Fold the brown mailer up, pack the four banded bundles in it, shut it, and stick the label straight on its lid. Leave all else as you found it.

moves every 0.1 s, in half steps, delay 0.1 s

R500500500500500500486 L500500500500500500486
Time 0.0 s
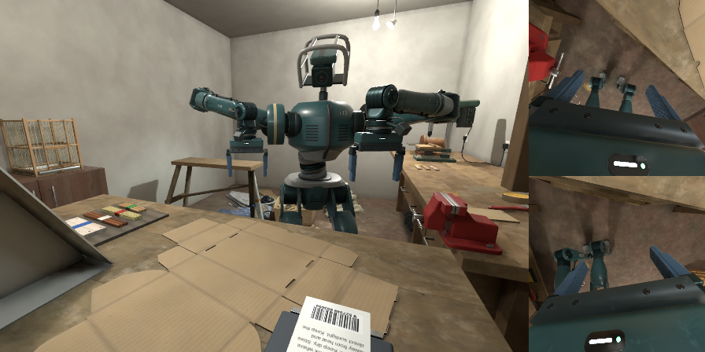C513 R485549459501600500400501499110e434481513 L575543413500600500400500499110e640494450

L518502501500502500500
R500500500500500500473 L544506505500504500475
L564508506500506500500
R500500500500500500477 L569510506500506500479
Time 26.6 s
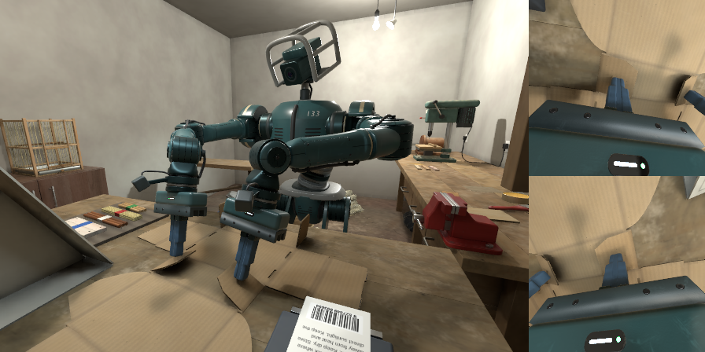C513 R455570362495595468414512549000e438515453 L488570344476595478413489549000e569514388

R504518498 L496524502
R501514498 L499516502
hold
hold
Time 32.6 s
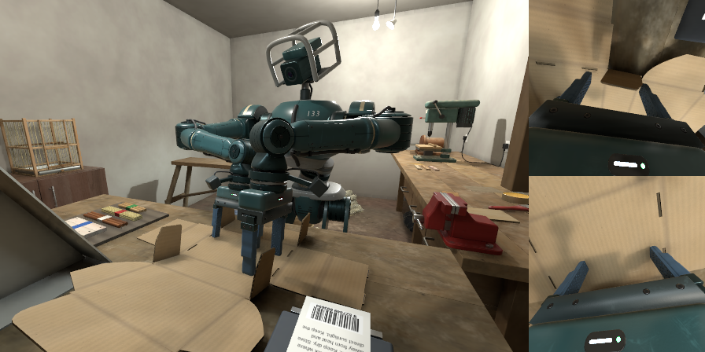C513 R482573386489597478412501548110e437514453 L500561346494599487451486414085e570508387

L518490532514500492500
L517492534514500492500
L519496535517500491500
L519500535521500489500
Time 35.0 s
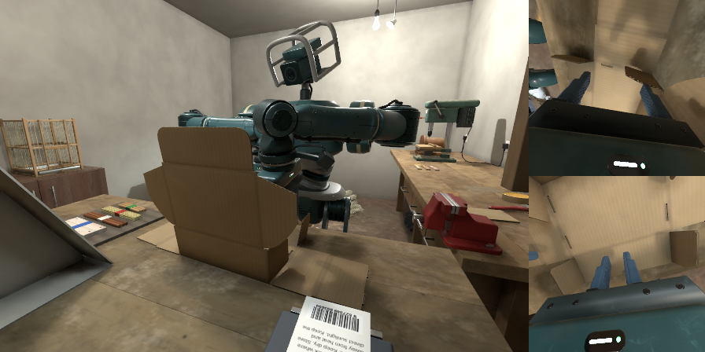C513 R502559400490598481413500549015e444506448 L510555364510598516452518414089e572506387

R601514523511500493500
R602522505514500492494
R596524476514500492500
R584522457511500493500
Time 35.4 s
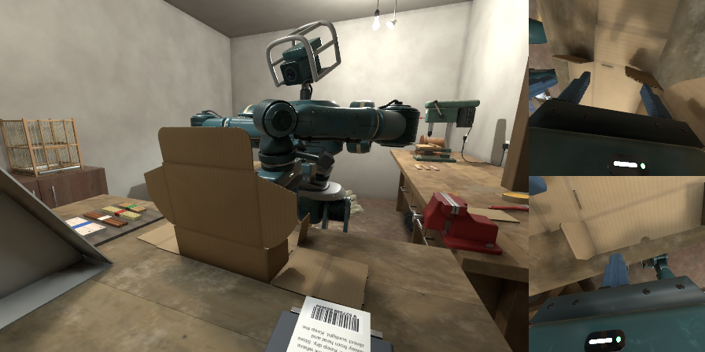C513 R522562404494599490413500549000e460509441 L510555364510598516452518414089e572506387

R550514463508500495500
hold
hold
hold
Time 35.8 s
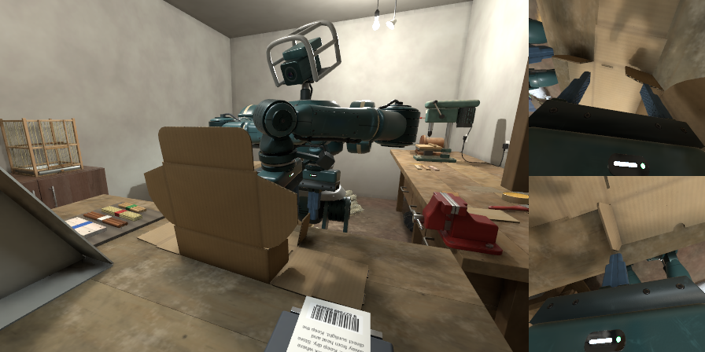C513 R531564399496600494413500549000e467510439 L510555364510598516451518415089e572506387

hold
hold
R499504495
R499506495
R499506495
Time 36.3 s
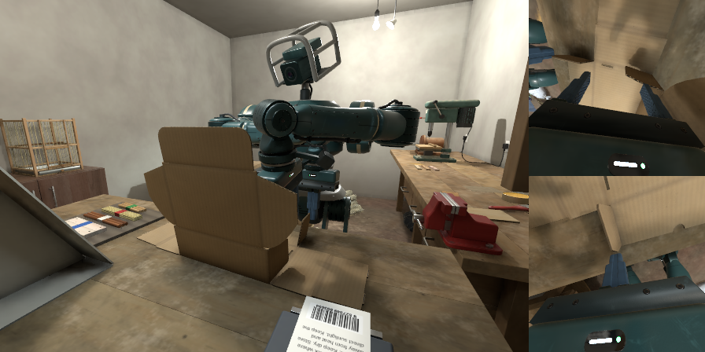C513 R531564398497600494413500549000e467510439 L510555364510598516452518415089e572506387

hold
hold
hold
R493510496500496500500
R488514493500492500500
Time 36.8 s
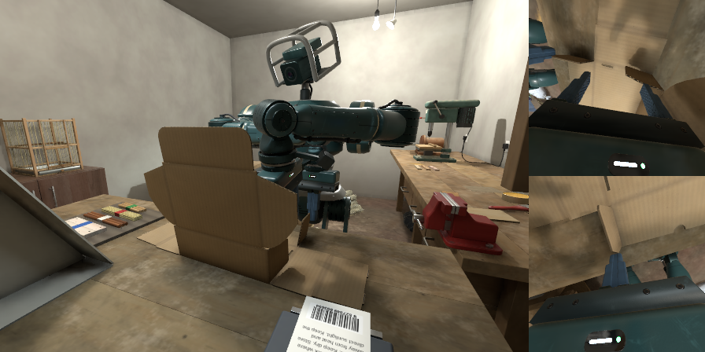C513 R531565398497600494412500548000e467511439 L510555364510598516452518415089e572506387

R485502486496494502500
R486486477492498505500
R484476469490500505500
R484476469490500505500
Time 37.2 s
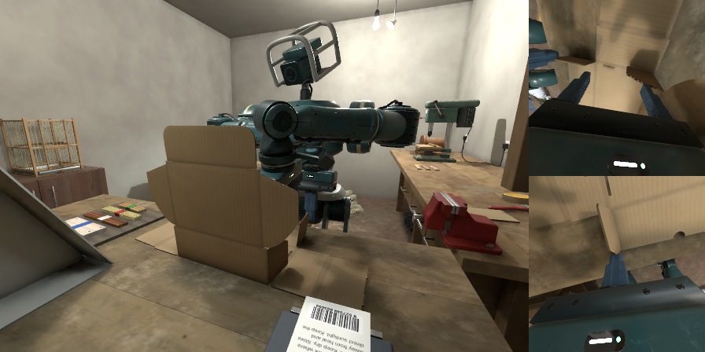C513 R528563395495599489411500546000e466509439 L510556364510598516452519415089e572506387

R484476472490500505500
R485482475490502505500
R496498502497502501500
R506520536507500497500
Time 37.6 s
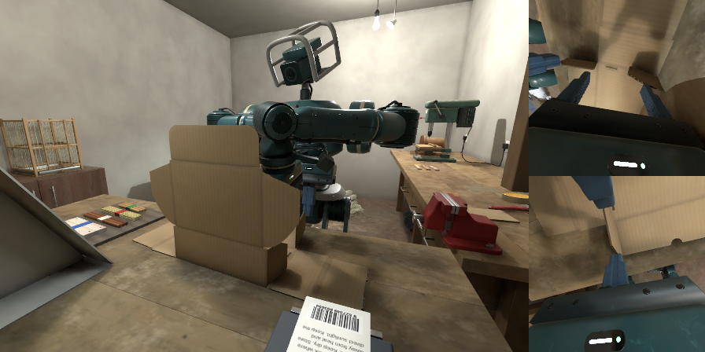C513 R527559392492598484411500546000e466506439 L510556364510598516452519415090e571506387

R510538553512500496500
R506550548512500496500
R495562532510500495500
R487564518
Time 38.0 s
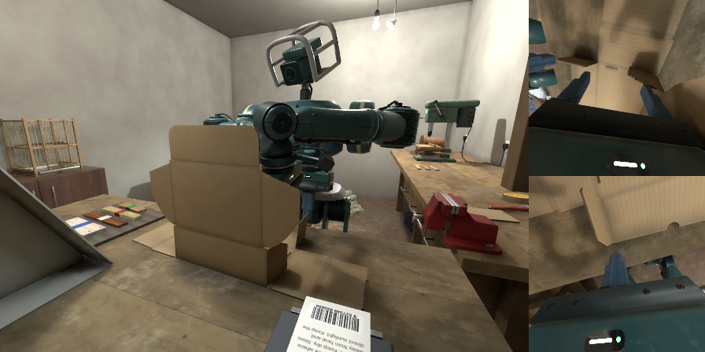C513 R528568402496600492411500546000e462512440 L510556364510598516452519415089e571506387

R485544498
R485514482496500502500
R487488478484500507500
R491472483474500512500
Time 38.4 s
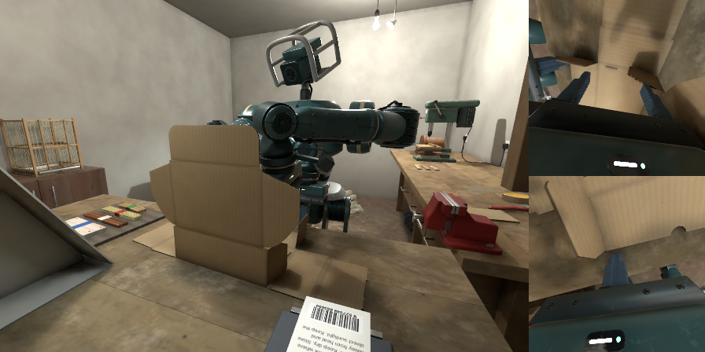C513 R525573400494599488411500546000e461513441 L510556364510598516452519415089e571506387

R494468483469500516500
R492468479469500516500
R489472475469500516500
R488474474469500516500
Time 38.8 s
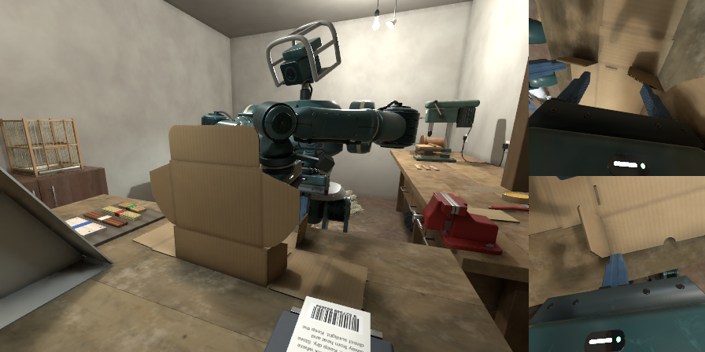C513 R523566397483593467411500546000e462506440 L510556364510598516452519415089e571506387

R487478471470500515500
R484480469476500513500
R483484466483500509500
R481488465490500505500
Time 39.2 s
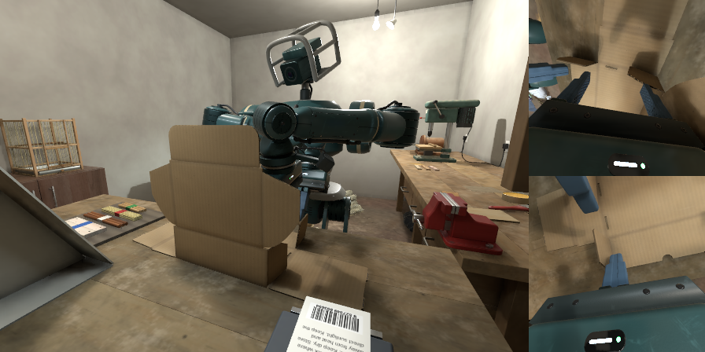C513 R520562391475583451411500546000e463502440 L510556364510598516452519415089e571506387

R479494464
R483498466 L503520502505500499503
R488500477 L505526503496500502503
L506530501486502508493
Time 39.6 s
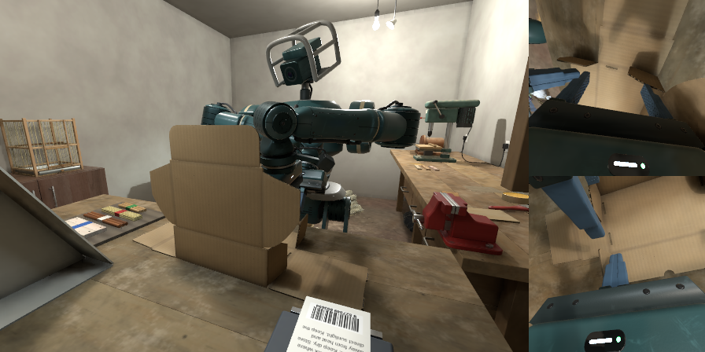C513 R517560385474582449411500546000e462501440 L510556364508599514451516414092e573506387

L509534501479502511500
L510532503481502512500
L509528505491502507500
R500498504
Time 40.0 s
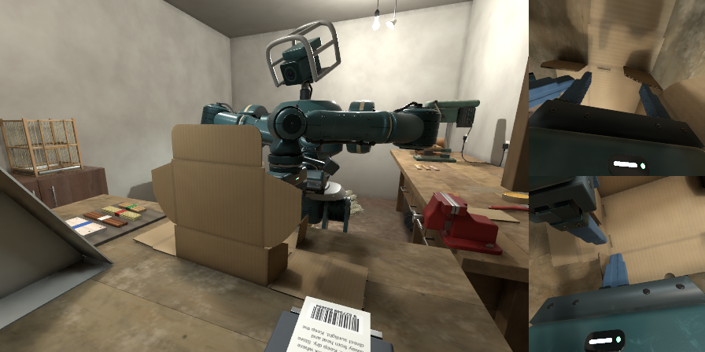C513 R517561385474582449411500546000e462501440 L510558364499600497449497414085e582507385

R499486537508500495500
R493474570514500492500
R466474580517500491500e436488525
R436484571519500492500e418498535
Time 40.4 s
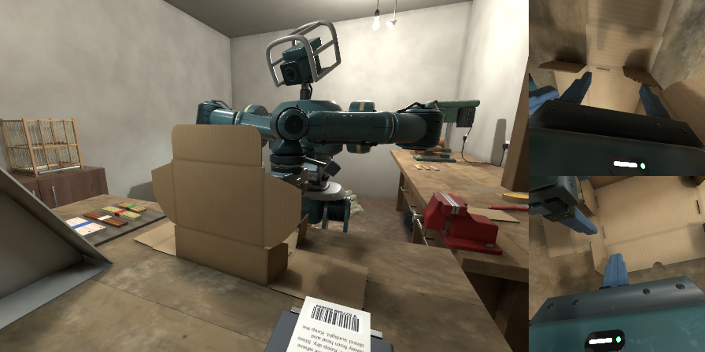C513 R514556396478587455411501546000e455499443 L510558364498600496449496414085e583507385

R415496561519500492500
R407500554517500491500
R404500552516502493500
R405500550516502493500
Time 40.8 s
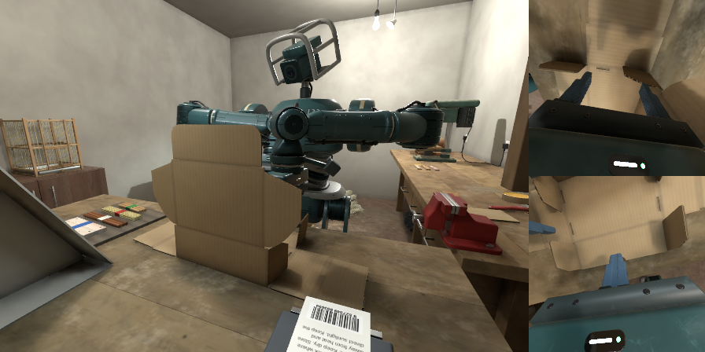C513 R498555407482592464411501546000e440499451 L510558364498600497449496414085e583506385

R407500549516500493500 L506520506508498495500
R406500551516500493500
R405500550515500495500
R405502546515500495500
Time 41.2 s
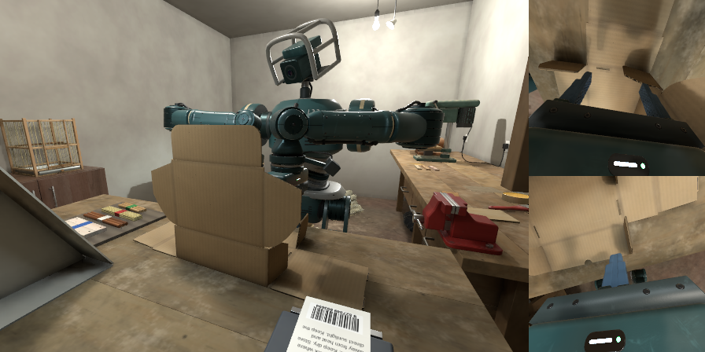C513 R476555419487596475411500546000e419500473 L510559364498600496449496414085e583507385

R402504535516500493500
R399506521517500491500
R398512502517502491500
R401516487519502492500
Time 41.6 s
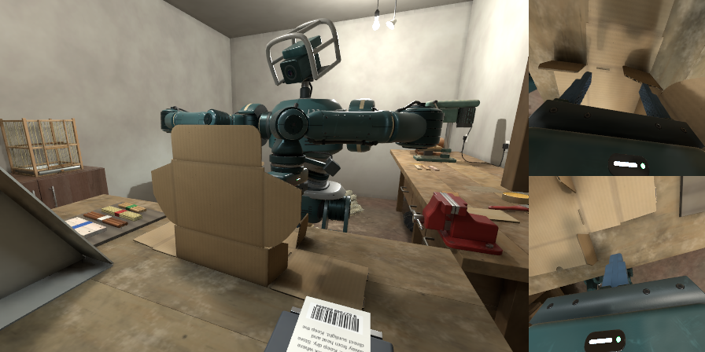C513 R456556423493599485411501546000e411503489 L510559364498600496449496414085e583507385

R401518478519500492500
R401518475516500493500
R404528470515500495500
R411538465512500496500
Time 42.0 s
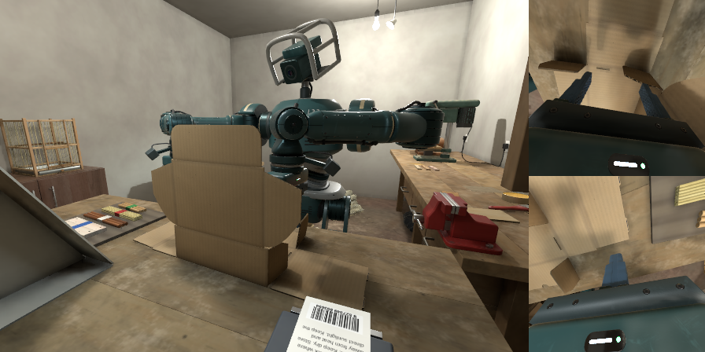C513 R435560418499600497411501546000e411505491 L510559364498600496449496414085e583507385

R422554458
R437560457503500499500
R462544470
hold
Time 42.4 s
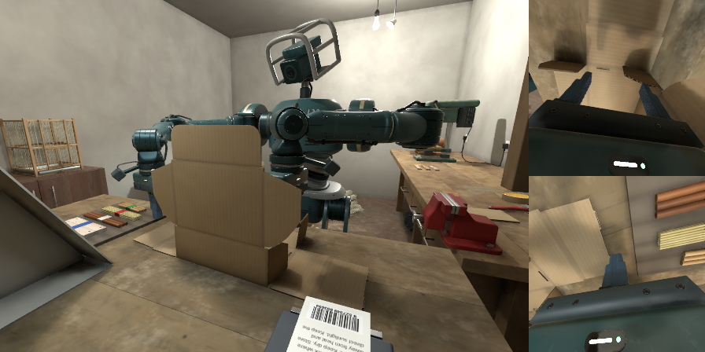C513 R422570411501600501411501546000e413510485 L510559364498600496449496414085e583506385

hold
hold
hold
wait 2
R503500499
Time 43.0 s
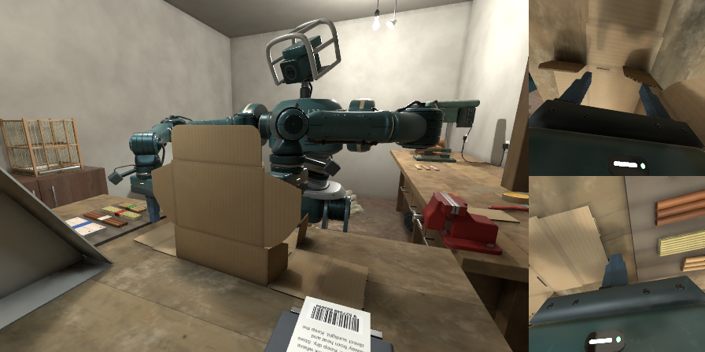C513 R422570410501600500411500546000e413510485 L510559364498600496449496414085e583507385

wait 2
R500500500
hold
R512488514 L507518504
R537464539500498500500 L507518504511500493500
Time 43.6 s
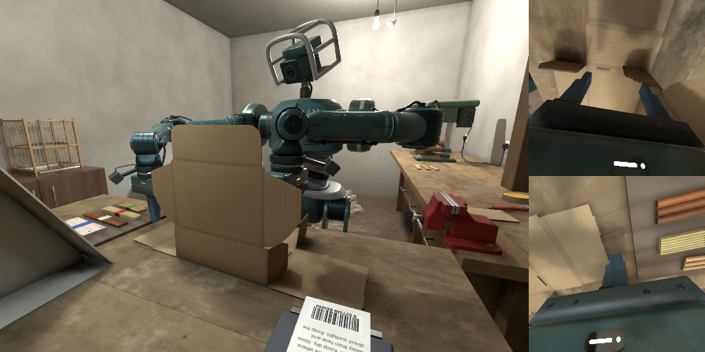C513 R422570411500600500411500546000e413510485 L510559364498600496449496414085e583507385

R562450556e485472545 L507516504512500491504e489508498
R578456556497500501500 L507516504512500491500
R589472551497500501500 L507518504511498493500
R596486541496500502500 L504518500513498494497
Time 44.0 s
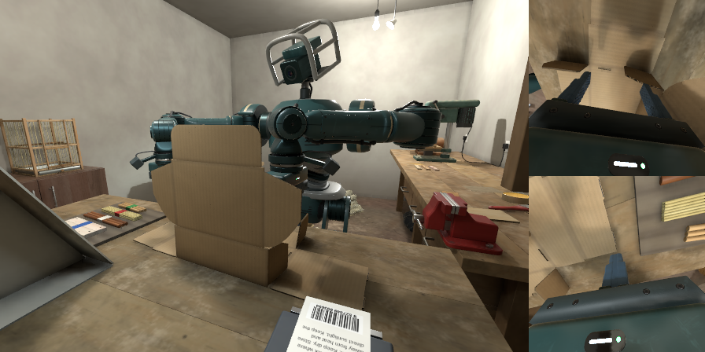C513 R436561422500600498411500545000e410505494 L510558364501600500449500414089e581506386

R601494537496500502500 L504516500513498494500
R605498535496500502500 L504518500511500493500
R606498529497500501500 L504518500511500493500
R607498515496500500500 L504518500512498491500
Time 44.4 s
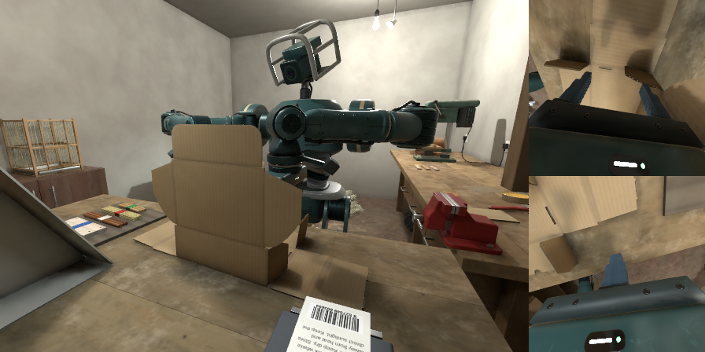C513 R454560430497600496411500545000e410504492 L510558364502600503449503414086e580506386

R608502495e531490425 L504518500512498491500
R605506472497500501500 L504518500511498493500
R601508456 L505518499511500493505
R599508447 L505518499511500493500
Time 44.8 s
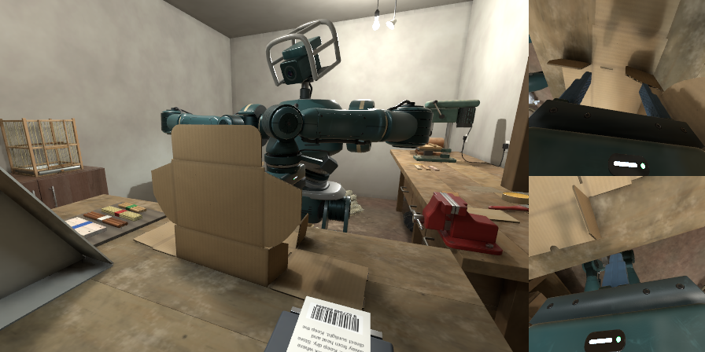C513 R479560429496600493411500546000e420503472 L510557364504600507450508414085e577506386

R597508446498500499500 L504518500511498493503
R596508445 L504520498511498493500
R596508445 L504518498511500493500
R596508445497498501500 L504518498511500493500
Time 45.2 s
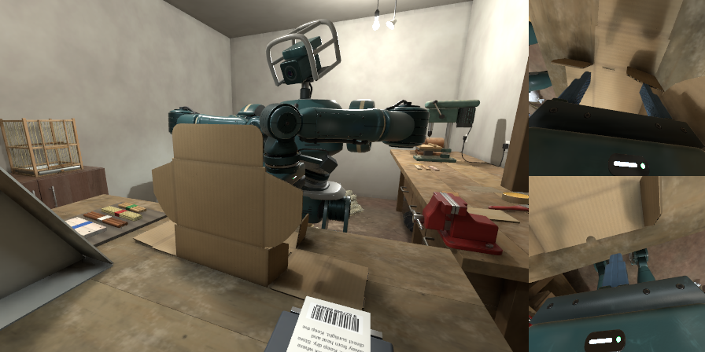C513 R497561420496600492411500546000e431504458 L510557364507599510450512414088e576506386

R597508444 L502518497510498495500
R594508440 L502518497510498495500
R590510435501500498500 L502520497510498495503
R583510428504500498500 L502520497511498493500
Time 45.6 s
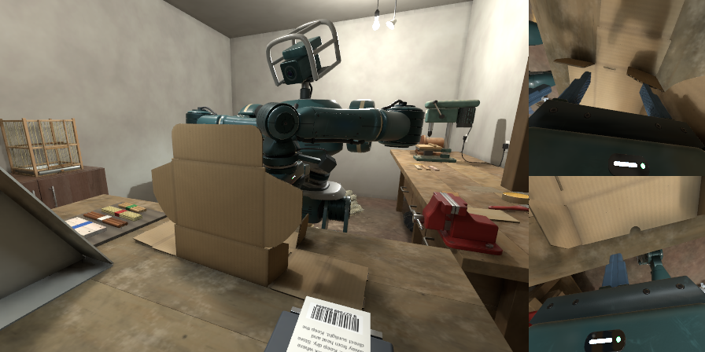C513 R519563407495600492411500545000e456505442 L510556364509599514450517415088e573506387

R559514433 L504520498510500495500
R519516449501500498500
R490510462498500499500
R482492468492500502500 L502522497
